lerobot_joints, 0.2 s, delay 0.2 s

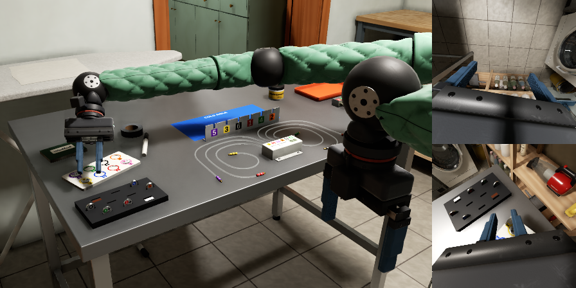R joints 79 45 -74 48 124 -76 100, 1030 -469 52, 22 70 -68, 97 -25 5, 30. L joints 94 38 -83 106 -85 98 -111, 745 96 168, 0 0 -100, 0 100 0, 110. Torso joints 523. Camera 1123 461 546, -37 -82 -44, -91 41 0
{"right_j1.pos": 78.9, "right_j2.pos": 44.7, "right_j3.pos": -73.7, "right_j4.pos": 48.3, "right_j5.pos": 123.7, "right_j6.pos": -76.2, "right_j7.pos": 99.8, "right_grip.pos": 27, "left_j1.pos": 94.0, "left_j2.pos": 37.7, "left_j3.pos": -82.9, "left_j4.pos": 105.9, "left_j5.pos": -84.8, "left_j6.pos": 98.1, "left_j7.pos": -111.3, "left_grip.pos": 100, "t1.pos": 523.3}

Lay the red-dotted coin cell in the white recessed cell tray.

{"right_j1.pos": 85.2, "right_j2.pos": 44.7, "right_j3.pos": -81.9, "right_j4.pos": 58.8, "right_j5.pos": 112.2, "right_j6.pos": -78.6, "right_j7.pos": 104.7, "right_grip.pos": 27, "left_j1.pos": 94.0, "left_j2.pos": 37.7, "left_j3.pos": -82.9, "left_j4.pos": 105.8, "left_j5.pos": -84.8, "left_j6.pos": 98.1, "left_j7.pos": -111.3, "left_grip.pos": 100, "t1.pos": 523.2}
